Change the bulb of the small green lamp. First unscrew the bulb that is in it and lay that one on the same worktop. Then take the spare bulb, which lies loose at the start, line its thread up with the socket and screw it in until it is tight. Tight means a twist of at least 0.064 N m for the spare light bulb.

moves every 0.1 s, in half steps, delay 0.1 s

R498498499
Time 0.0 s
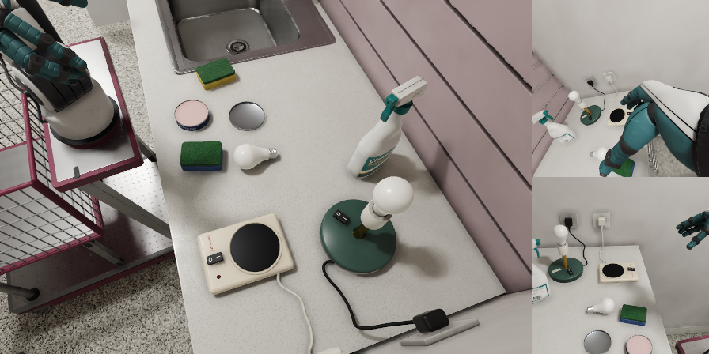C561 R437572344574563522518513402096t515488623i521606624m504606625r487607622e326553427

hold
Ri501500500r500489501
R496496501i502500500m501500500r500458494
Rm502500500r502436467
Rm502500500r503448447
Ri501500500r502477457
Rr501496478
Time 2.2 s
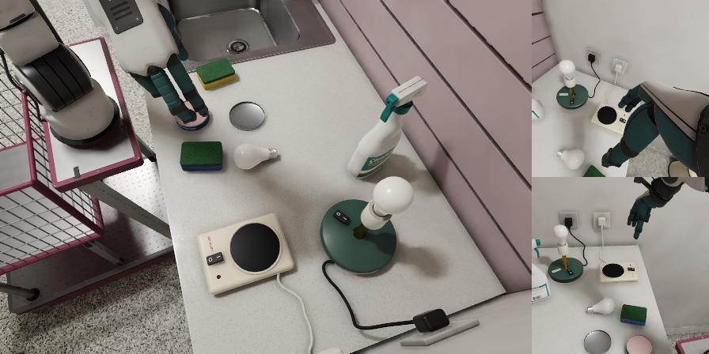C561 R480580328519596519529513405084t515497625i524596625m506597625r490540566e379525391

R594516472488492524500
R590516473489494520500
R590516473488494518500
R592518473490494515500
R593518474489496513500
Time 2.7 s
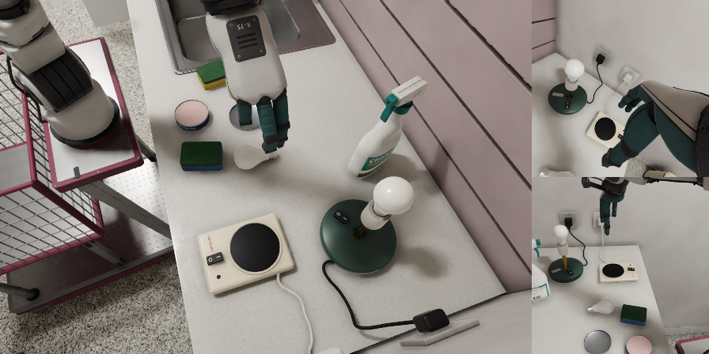C561 R505585320497600509533510406084t515497625i524596625m506597625r490540566e406528371

R594518474489496513500
R592518473489498511500
R590518473490498509500
R591520475490498509500
R590520473492498508500e605570467
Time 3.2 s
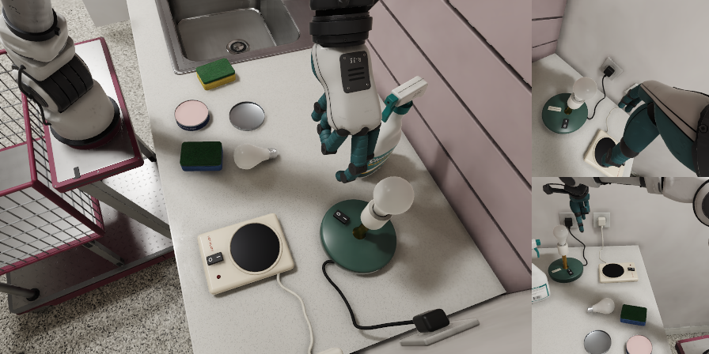C561 R530591312485599500535505406084t515497625i524596625m506597625r490540566e435541359

R588520474491500507500e604578471
R580518476491500505500
R571516480493500504500
R553510483494500502500
R535506490496500501500
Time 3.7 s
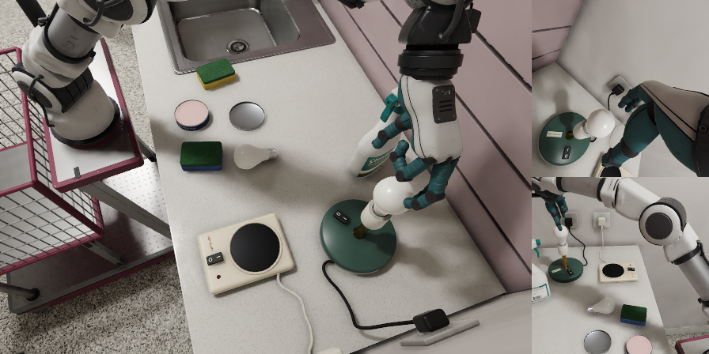C561 R552597305479598494535501406084t515497625i524596625m506597625r490540566e460562355

R515500496
hold
hold
hold
hold
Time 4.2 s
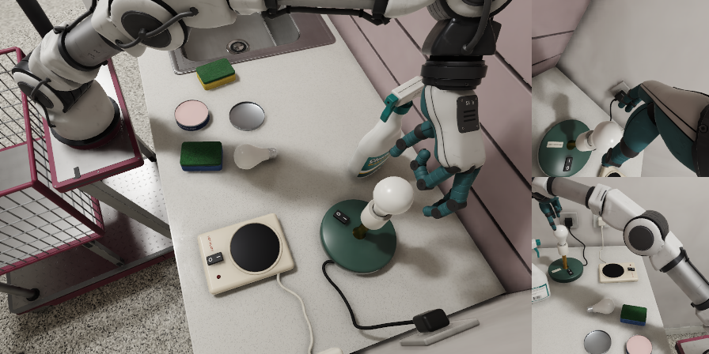C561 R556598304479597492535500406084t515497625i524596625m506597625r490540566e463566355

hold
R496494501
R494492502
R494492502
R494494502
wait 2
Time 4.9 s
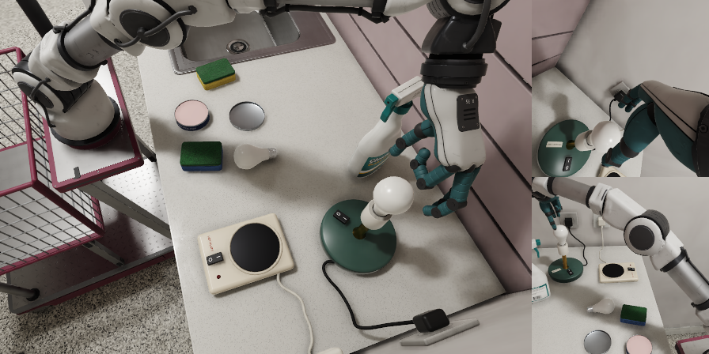C561 R555597304479597492535500406084t515497625i524596625m506597625r490540566e463566355

R494502502t500502500i500498500m500498500
R494510500t500504500i500495500m500495500
R491524498t500504500
R489534499498498501500t500504500i500496500m500495500
R487538499t500503500i500499500m500498500
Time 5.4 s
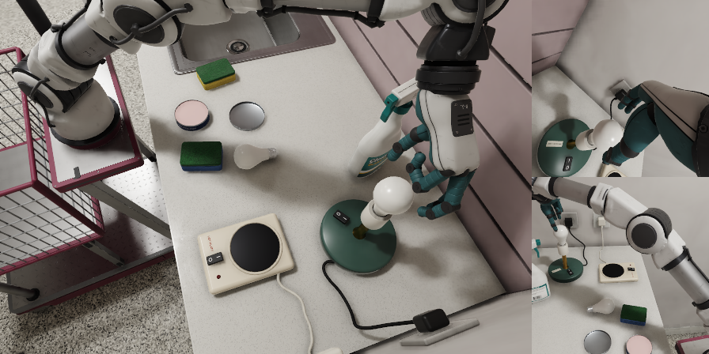C561 R555601303479597492535500406076t515501625i523592625m506592625r490540566e460563355

R487536499t500508500i500496500m500496500r500500498
R489528499t500504500i500496500m500496500r500500501
R494516500t500503500i500498500m500497500r501500500
R494506502t500503500i500496500m500496500r500500501
Ri500495500m500495500
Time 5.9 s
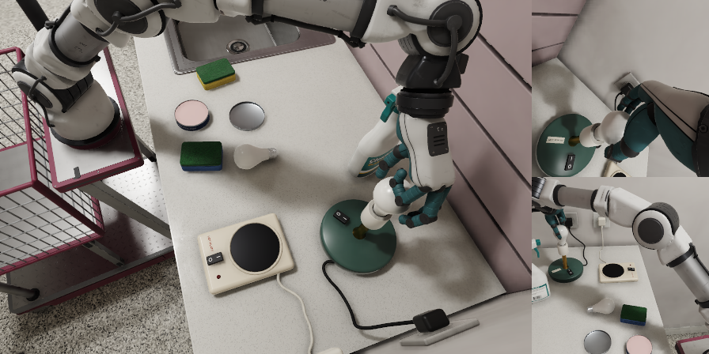C561 R553610303479597491536500407065t515507625i523587625m506587625r490540566e457560354

Rt500504500
R498496501500502500500t500504500i500495500m500495500
Rt500504500i500495500m500495500
Rt500504500
Ri500499500m500498500
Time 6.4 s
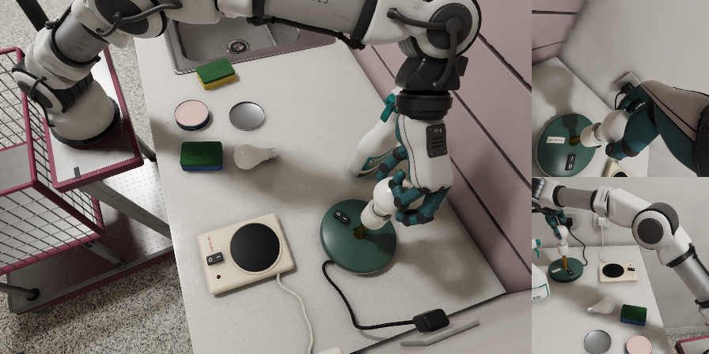C561 R553610303478597492535500406054t515511625i524581626m506581626r490540566e458561354

Rt501510499i500497500m500496499r500500497
Rt501515498i500494499m500494498
Rr500500497
Rt501515498i499492499m500491498r500500497
R496498501
R496498501500492500500r500500497
R497498503500476500500r500501497
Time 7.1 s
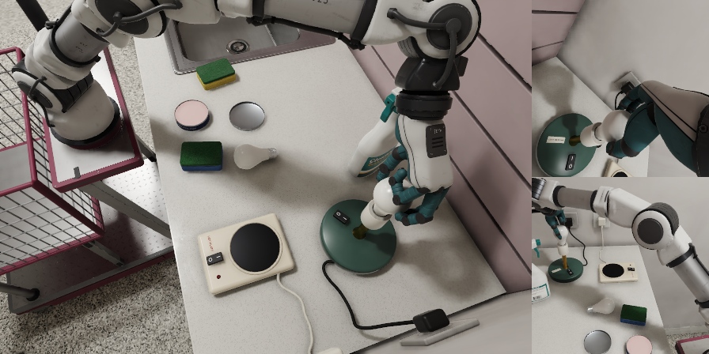C561 R553610303479597491535500406052t515513624i523580625m506580625r490540561e457560354

R497498503500454500500
R497498503500428500500t499515498r500501497e433452469
R495498504502414499500e423456453
R493496504502406499500e422468443
R494498502502406499500m501493499r500501499e433486431
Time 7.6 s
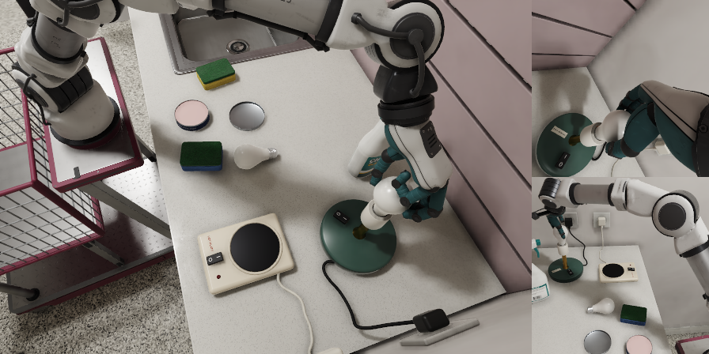C561 R553610303485597482580501440052t515513624i523580625m506580625r490542557e441550346

R494498502502406499500e441508415
R494498502502410499500e453532399
R494496500502408499500
R494496500502408499500
R494496500502408499500
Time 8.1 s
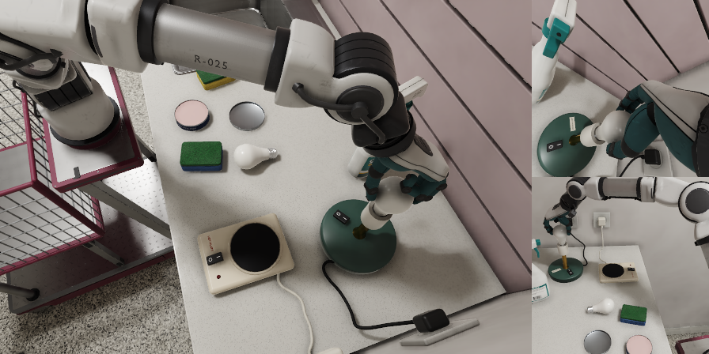C561 R553610303504597477598501520052t515512624i523579625m506579625r490542556e430558321

R495494497502406499500
R495494497502408501500
R495496497502418501500t500508500i500497500m500497500
R496496499502440501500t499500500i500499500m499500500
R496496501501466502500t498498500i500502500m500502500
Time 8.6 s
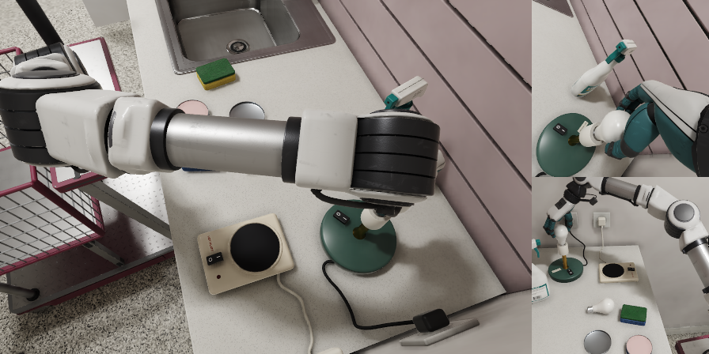C561 R552609303519597487554500584053t517511624i524579625m507579625r490542556e443580312

R496498501501484502500t498496500i499504500m500504500
Rt498495500i499507500m500507500r500499502
Ri500506500r500499505
R496496501t500499500r500499505
Rr500499506
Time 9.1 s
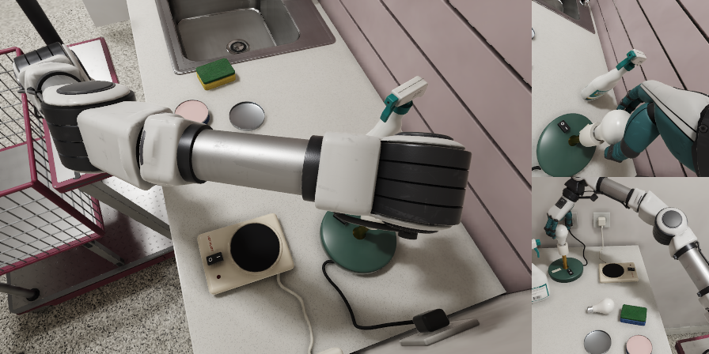C561 R552609303520597490545500589066t515505625i523586625m506586625r490541559e447582313

Rr500499505
R496496501500512500500t500501500r500499504
R497496503499530498500e462480482
R497494503499554498500
R499494502500578500500
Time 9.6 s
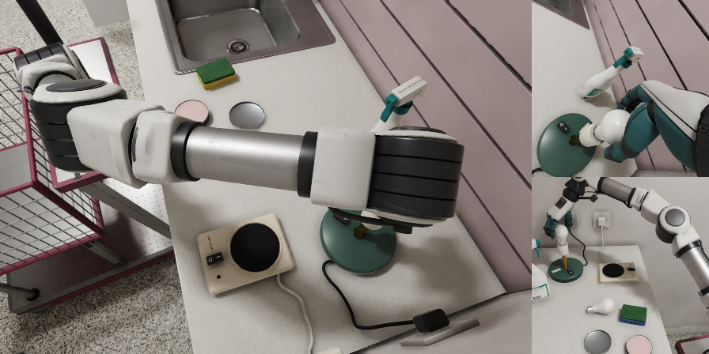C561 R553610303518597487557501582065t515507625i524587625m506587625r490540566e439577311

R497494503500594500500
R499496504499598498500
R499496502499598498500
R501496502499598498500e513424608
R500494500498598499500e535446611
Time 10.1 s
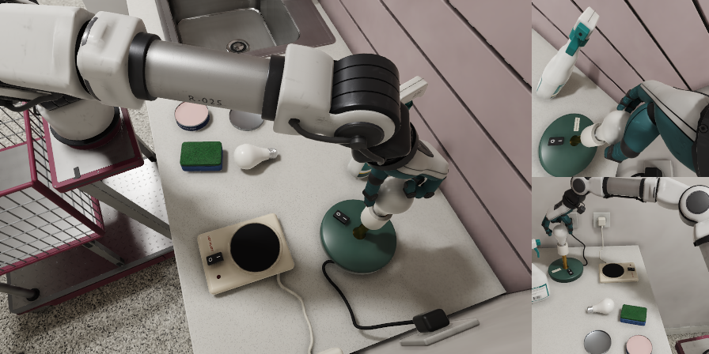C561 R552610303501598478600501510065t515507625i524587625m506587625r490540566e431553330

R500492500498598499500e551472602
R500490500498602499500e564494590
R502492499498600499500e576520572
R502494499496600499500e588544555
R500494500496600501500
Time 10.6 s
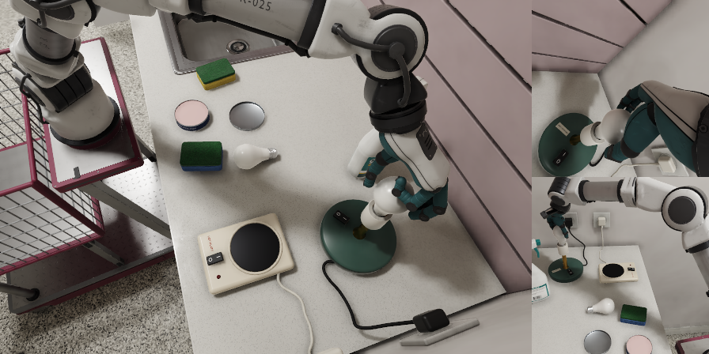C561 R552610302484598486570501428065t515507625i524587625m506587625r490540566e448553350

R498494501498590501500
R499496502498570501500
R499494502499544502500t500505500i500495500m500495500
R499496502499520502500
R496496501498506501500i500495500m500495500
